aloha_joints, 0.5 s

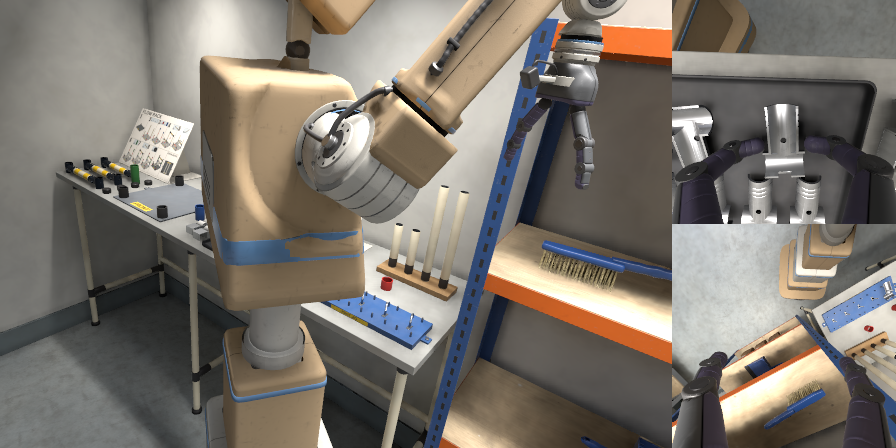R joints 149 11 -121 85 -84 58 60, 364 -188 532, 0 0 -100, 0 100 0, 126, tips 0 -74 146, 0 74 147. L joints 24 88 -120 82 6 6 39, 3 628 12, -1 0 -100, -61 79 0, 41, tips 0 29 130, 0 -28 131. Torso joints 687. Base. Camera -172 -676 670, 35 85 -39, 94 -34 10
[0.419, 1.531, -2.094, 1.434, 0.100, 0.098, 0.684, 0.32, 0.000, 0.029, 0.130, 0.000, -0.028, 0.131, 2.600, 0.200, -2.119, 1.483, -1.474, 1.011, 1.039, 1.00, 0.000, -0.074, 0.146, 0.000, 0.074, 0.147, 0.687, 0.000, 0.000, 0.000]

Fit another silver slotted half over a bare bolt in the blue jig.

[0.419, 1.531, -2.094, 1.434, 0.099, 0.098, 0.684, 0.11, 0.000, 0.020, 0.128, 0.000, -0.016, 0.127, 2.600, 0.199, -2.119, 1.483, -1.474, 1.011, 1.039, 1.00, 0.000, -0.074, 0.146, 0.000, 0.074, 0.147, 0.687, 0.000, 0.000, 0.000]
